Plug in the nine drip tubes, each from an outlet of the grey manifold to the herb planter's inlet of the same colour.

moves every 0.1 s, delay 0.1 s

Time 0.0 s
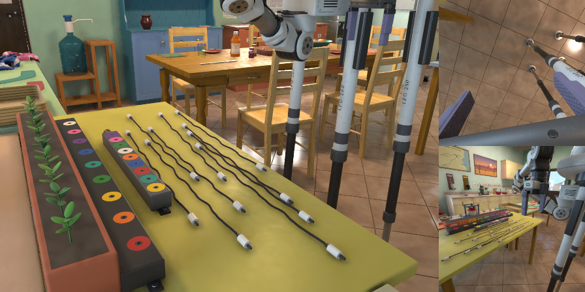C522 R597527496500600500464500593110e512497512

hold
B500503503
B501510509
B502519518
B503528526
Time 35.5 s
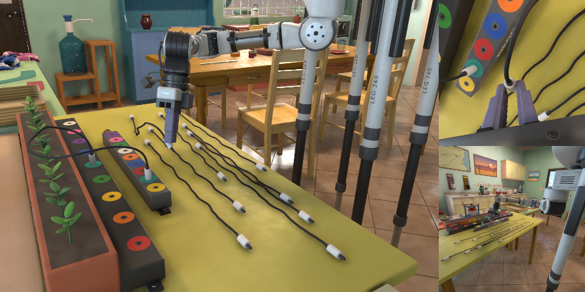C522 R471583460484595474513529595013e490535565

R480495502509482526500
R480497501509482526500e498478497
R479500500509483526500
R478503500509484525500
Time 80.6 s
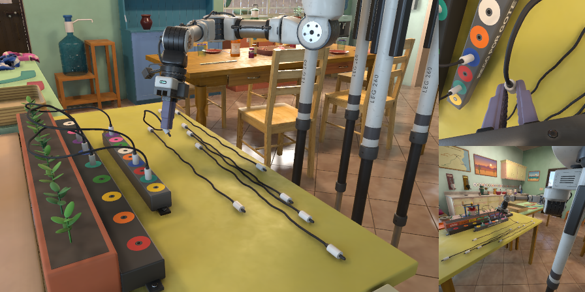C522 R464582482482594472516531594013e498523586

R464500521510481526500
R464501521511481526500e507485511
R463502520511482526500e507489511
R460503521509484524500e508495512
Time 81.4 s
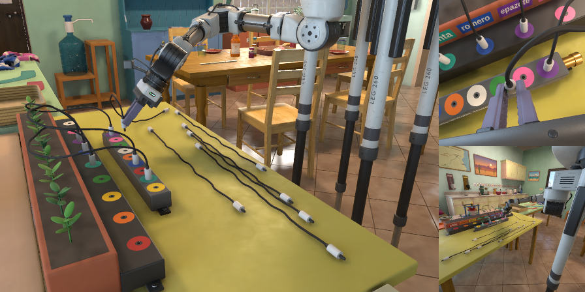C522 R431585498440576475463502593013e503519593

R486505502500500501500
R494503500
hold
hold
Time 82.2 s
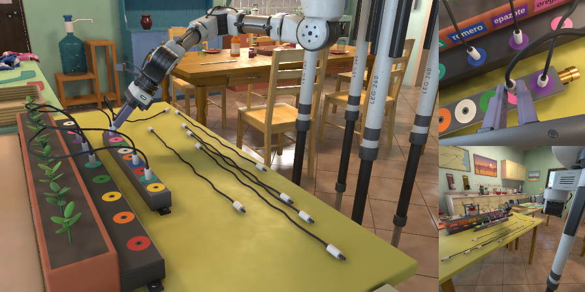C522 R428587498440576475463502593013e502521592

R500510500
R500510500500499500500
R500509500
R500508500
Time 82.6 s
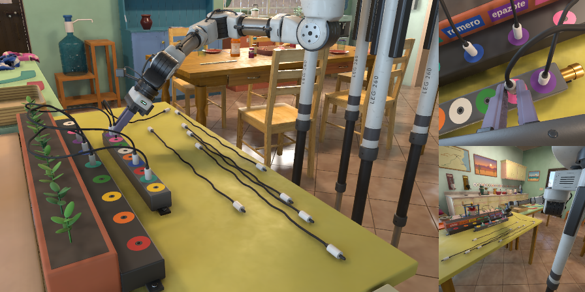C522 R428591498440576474462502593013e502524592

R500509500
R500511500
R500515500e499507498
R500518500e499506498
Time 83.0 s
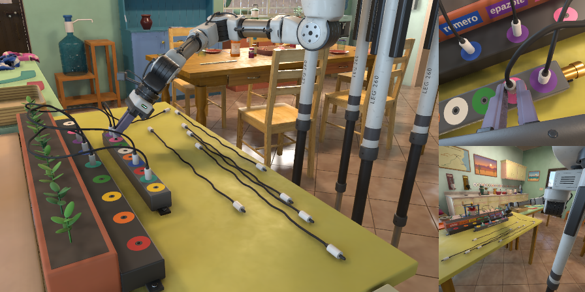C522 R427593498439574474462501593013e502526592

R500520500e499508498
R500523500e498510496
R500524499e497507495
R500522499e497506495
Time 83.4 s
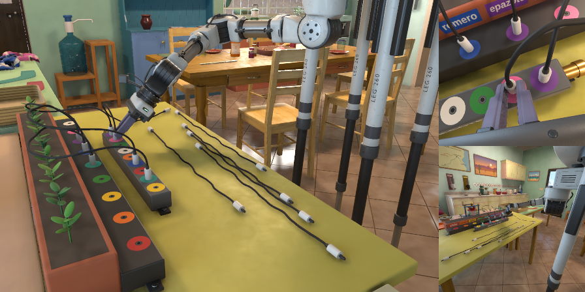C522 R428595498437573473462501593013e502527593

R500521500
R500519500
R500509499
R500500499
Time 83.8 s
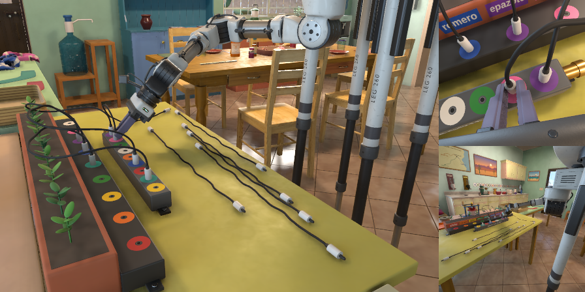C522 R428595498438574474462501593013e502527593

R500498499
R500497499
hold
hold
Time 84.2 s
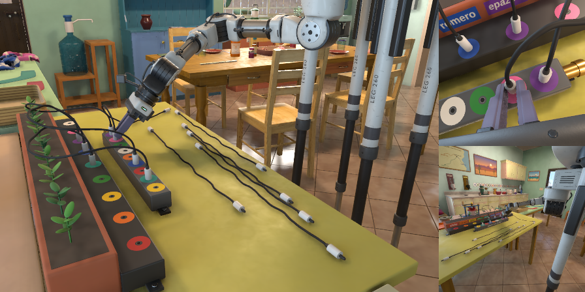C522 R427595498440576474462501593013e502526592

R500500500
hold
hold
hold
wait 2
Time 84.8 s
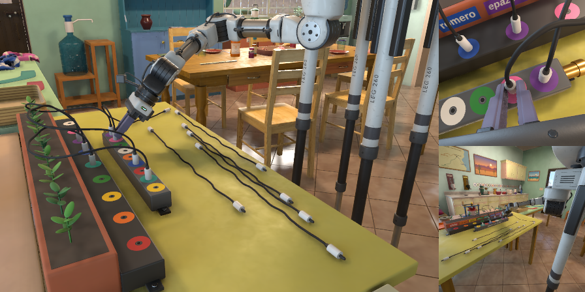C522 R427595498440576474462502593013e502526592

hold
hold
R500500500500500500510
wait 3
R501499501
R507494503
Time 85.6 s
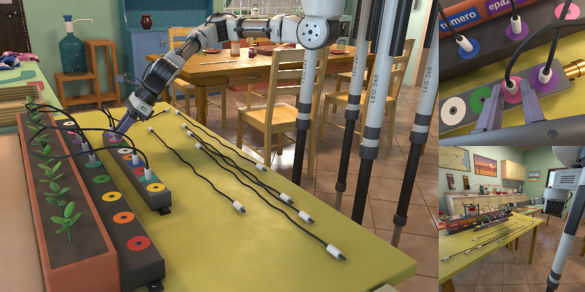C522 R427595498440576474462502593023e502526592

R515486507
R525475517502499499500
R530467527506497495500e520459523
R527467536513493489500
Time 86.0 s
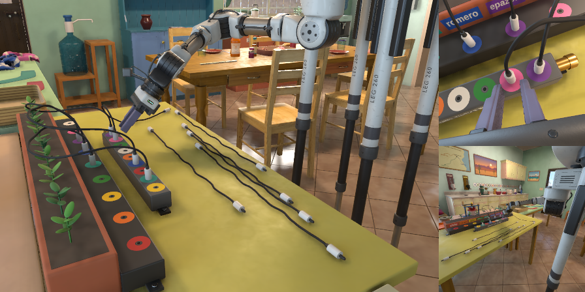C522 R435587503441577475461500592023e507517600

R521472542518489484500
R514478544521487481500
R509482545522487480500
R505485545522487479500e498485491
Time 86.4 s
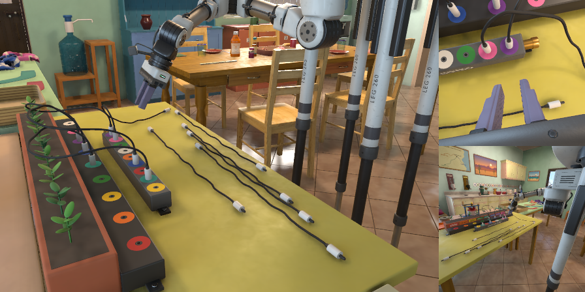C522 R443576521462592490446487583023e513497600

R504487546522487479517e493497491
R503491547523487479500e490496487
R502494548523487479500e487502485
R501498548523487479500e486507485
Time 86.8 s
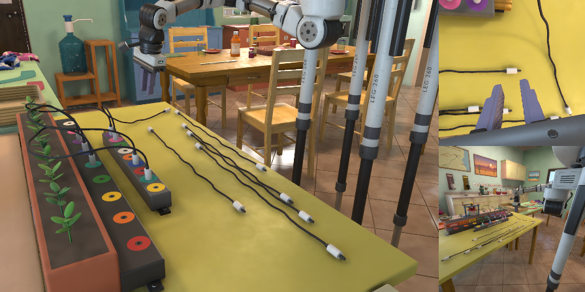C522 R444571541490598517427481565023e510496596

R500502549523487479500
R499505549523487479500e485499479
R499508548523487480500e485498477
R499513548523487481500e486504480
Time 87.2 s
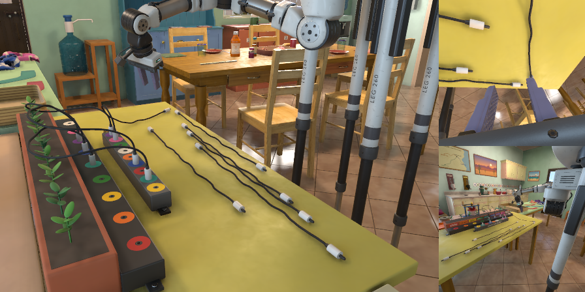C522 R444572561511587548411487544040e504497588

R498518548521487482500e487512485
R498522547516490486500e491515493
R499523541511494491500
R499518530
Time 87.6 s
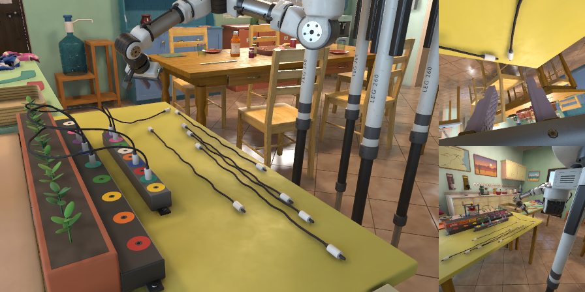C522 R443580581519567571404499527040e500503585

R499512518502499499500
R500506508
R500502502
hold
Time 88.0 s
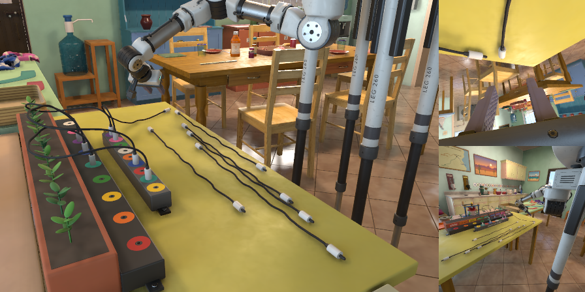C522 R443585588520565574403500526040e500505586

hold
R501506503500501500483
R504514507500504500500
R507523512500510500500
R509529515500515500500
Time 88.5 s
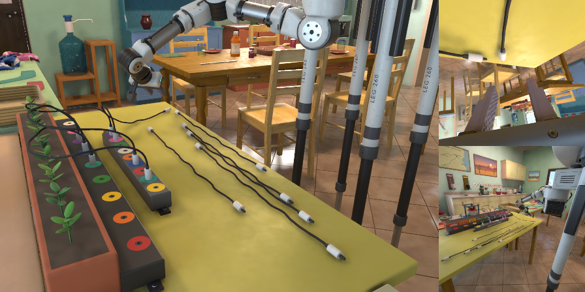C522 R444589590523565573405500530039e500509587

R509530517500516500500e497524500
R509528516500513500500
R508523513500508500500
R507519511
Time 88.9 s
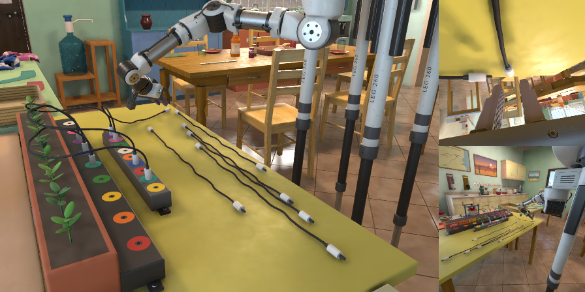C522 R448601596537564567413500549023e499519588

R504513508
R502508504
R501504501
hold
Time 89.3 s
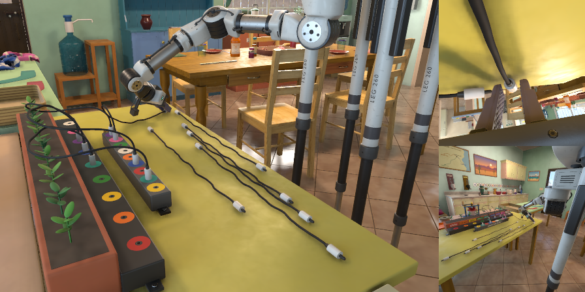C522 R449606599538564566413500550023e500521589

hold
R500500500500500500477
hold
hold
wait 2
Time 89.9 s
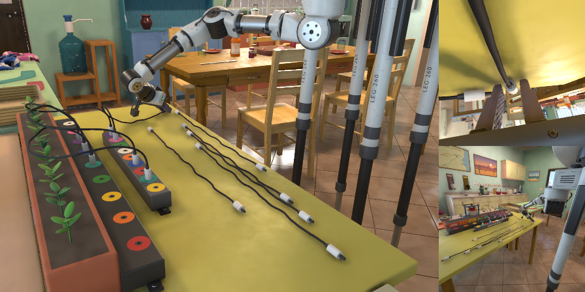C522 R449606599538564566413500550014e500521589

hold
hold
hold
R499492496
R497481491
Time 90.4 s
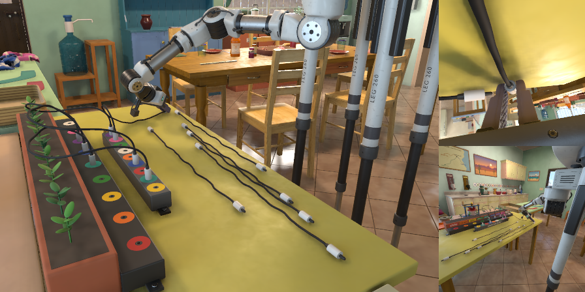C522 R449605599538564566413500550013e500521589

R494467481499500501500e498480495
R491456472498501502500e499472492
R487451465494502506500e500469493
R485453461490504510500e504471498
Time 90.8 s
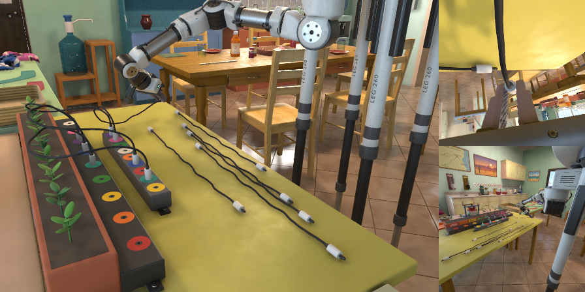C522 R445588588536569563414498551013e499510586

R484457460486505514500e507473503
R483460459483506516500e510476506
R482463457482507517500e511480507
R481466457482507518500e510483507
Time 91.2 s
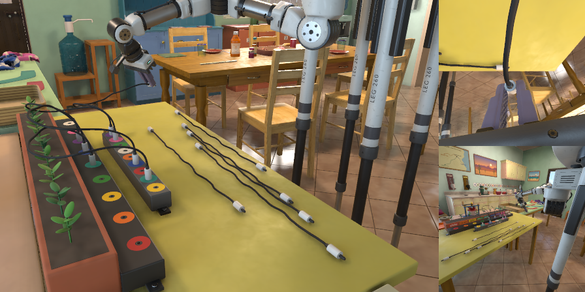C522 R438571570523588542420492559013e503500588

R479468456482506519500e508486506
R478471455481506518500e507490505
R476474453481507518500
R474477453482507518500
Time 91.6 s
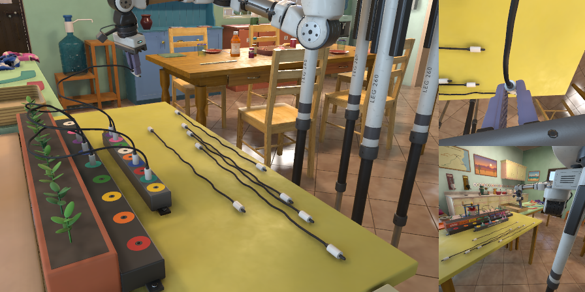C522 R429558551501599516429490569013e506495590

R472484453482506519500
R469493454482506519500e498508502
R466508459482506518500e496515502
R464522465482506518500e495526505
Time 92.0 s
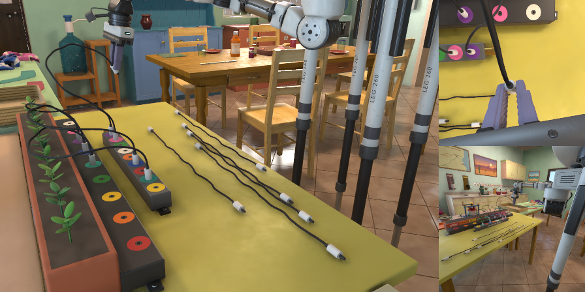C522 R417554531475596491438491578013e504499590

R464536473482507519500e496536509
R464544478483507518500e498540509
R465548481485505516500e494543502
R467548482488504512500e490543493
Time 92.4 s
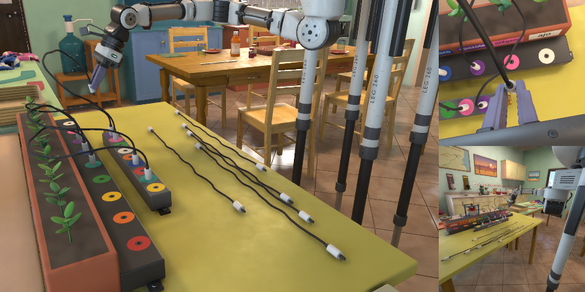C522 R402570521451583472448498585013e502514592

R471544485493502508500e489535486
R477536487497501504500
R484526491
R490515495
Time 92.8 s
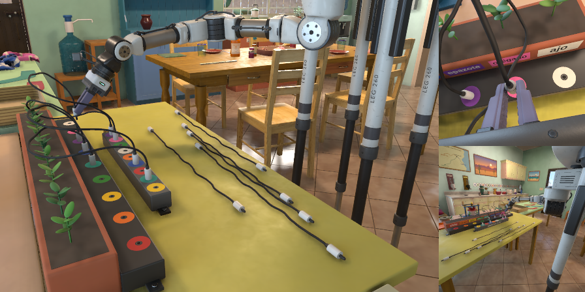C522 R392585515445577467450501586013e498526586

R496508499
R499503500
hold
hold
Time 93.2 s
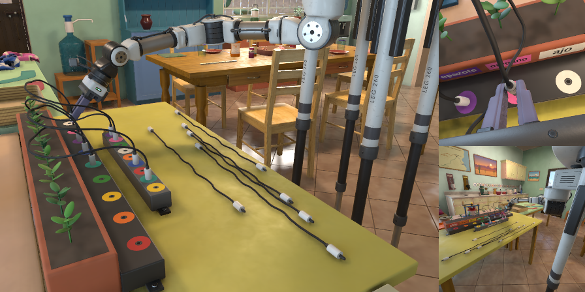C522 R390587514445577467450500586013e497528584

hold
hold
hold
R500504500
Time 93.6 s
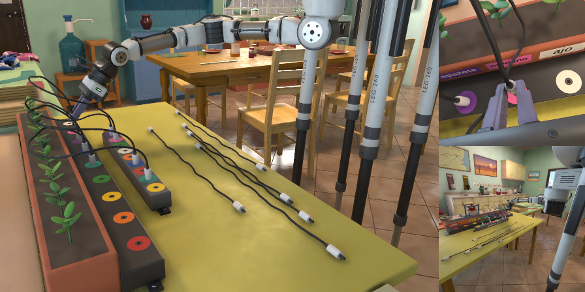C522 R391587514445577468450500586013e497528584

R499508500
R499510499
R500510499500501501500
R500509500
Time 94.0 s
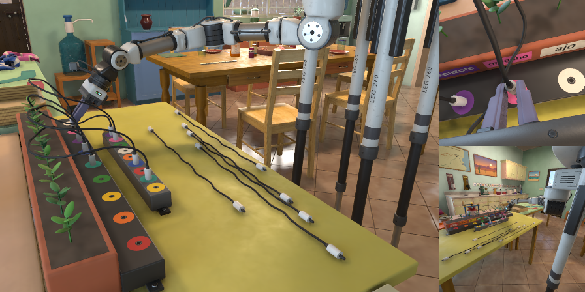C522 R390590514445577468450500587013e497530584

R500508501500500500500
R500509501
R500512500
R500516500e499505497
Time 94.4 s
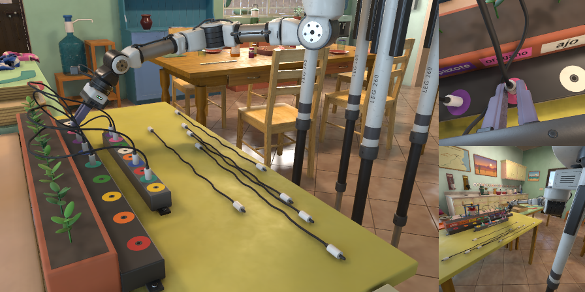C522 R390593514444576467450500587013e497532584

R500521500
R500522500
R500526500
R499527500
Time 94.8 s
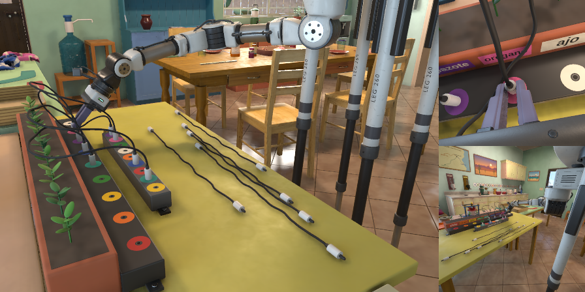C522 R391594514442574466450500587013e497533584

R499528500
hold
R500521499
R500510499
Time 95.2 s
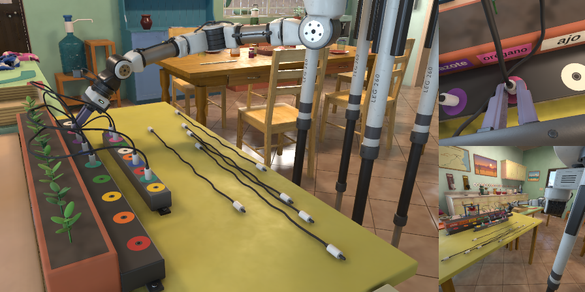C522 R391595514442574466450500587013e497533584

R500500499
R500497499
hold
R500497500
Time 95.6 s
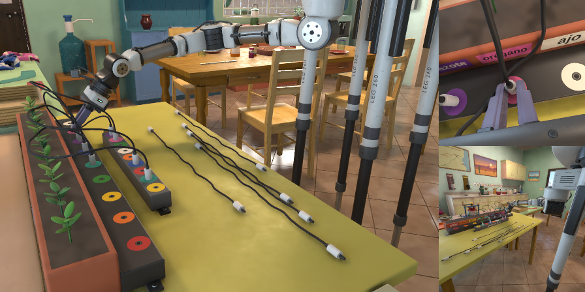C522 R390595514444577468450500587013e497533583

hold
hold
hold
hold
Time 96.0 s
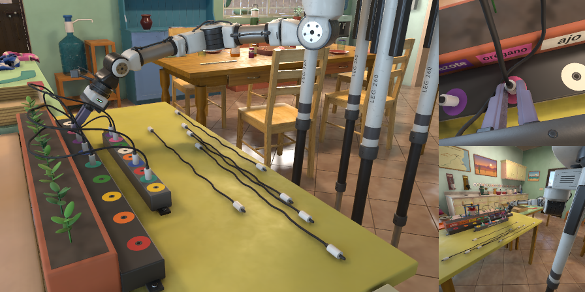C522 R390595514445577468450500587013e497532583

hold
hold
R500499500
hold
hold
hold
R500499500500500500510
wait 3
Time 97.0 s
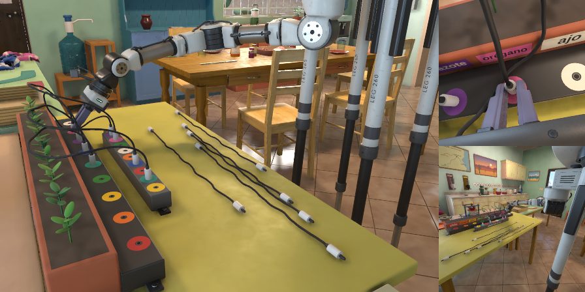C522 R390595514445577468450500587018e497532583

hold
hold
hold
R504497502
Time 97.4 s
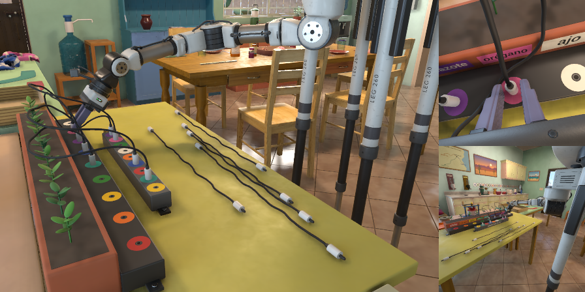C522 R390595514445577468450500587023e497532583

R508491505
R515479509
R523469512502499500500
R527464515506496499500
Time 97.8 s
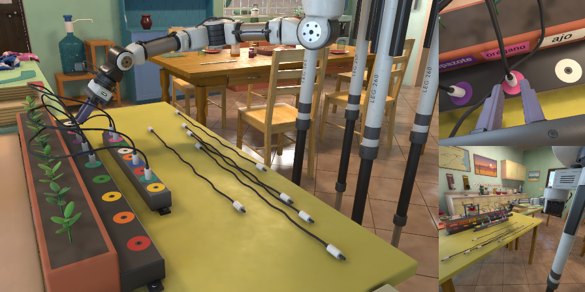C522 R396586518445577469450499586023e501527590

R529464514510492497500e512463517
R533472508516488495500
R539482501520485493500
R543492495523483492500
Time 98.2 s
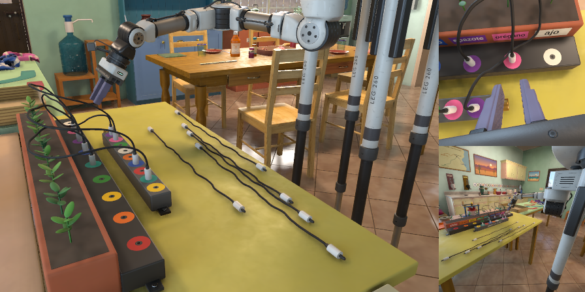C522 R410574521453586478437485576023e505513595

R545500491525481492500
R546505488526480492500e493471481
R546506486527481492500e491472476
R545507486527481492500e490473471
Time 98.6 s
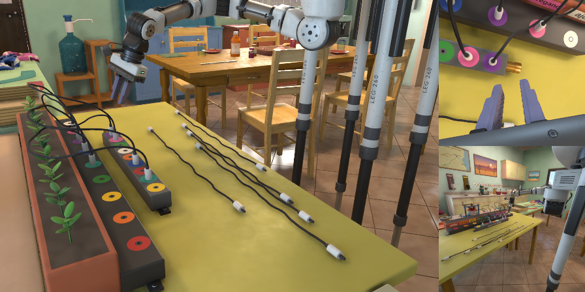C522 R429575517466594500417469547023e503501589

R545509486526481492500e488485470
R544509486526481492500e486498472
R544509485526481492500
R544510485526481493500
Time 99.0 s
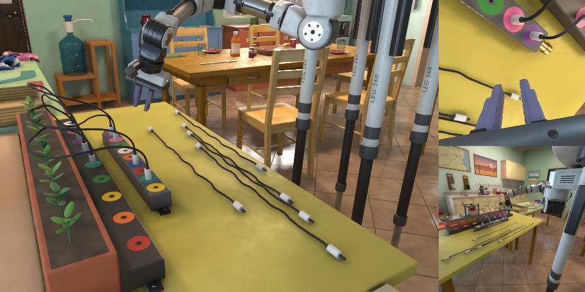C522 R448579512471592528406468509023e497497576

R544511485526482493500
R544511485525482492500
R544512485525482492500e488502449
R545513484525482493500e490504445
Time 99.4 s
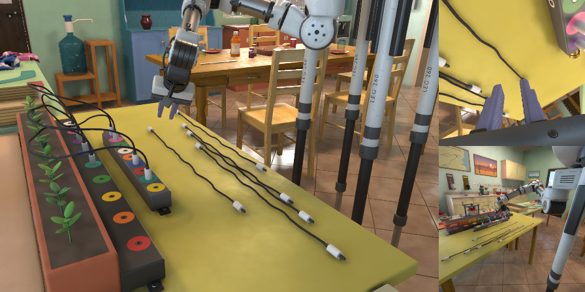C522 R467584506469580552406481472023e492496557

R547514483524483493500e494504438
R548515484518487494500e497509445
R545515485512491496500
R535513489506496498500
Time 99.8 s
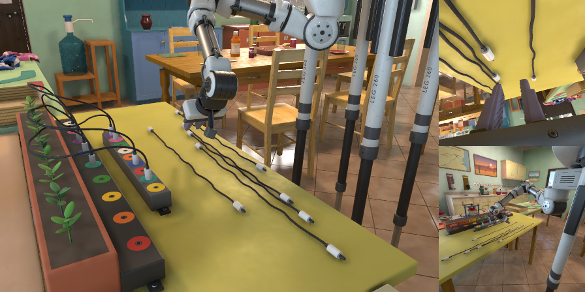C522 R487590500462566565413499451023e490500534

R522508493
R511504497500500500500
hold
hold
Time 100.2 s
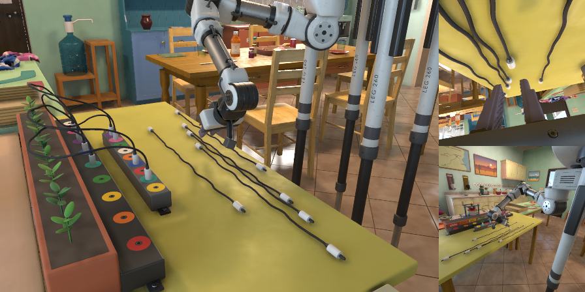C522 R494592498461565566414500449023e490503530

hold
R497505504500500500496
R494511509
R490519515500501500500
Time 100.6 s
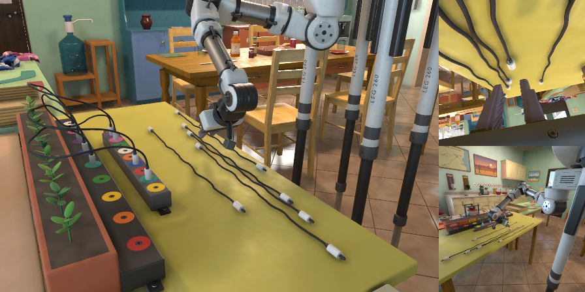C522 R492594500461564566414500450023e489504531

R488523517
R489523516500501500500e497509509
R492518513
R496513508
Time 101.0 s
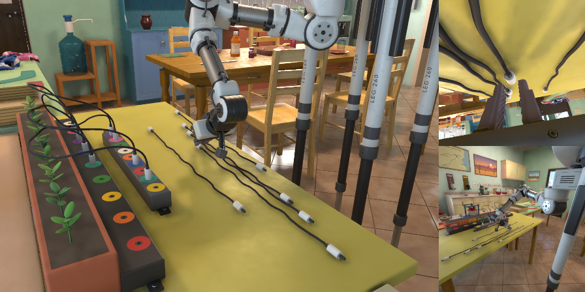C522 R488603506463564567413500451019e488508535

R498508504
R499504501
hold
hold
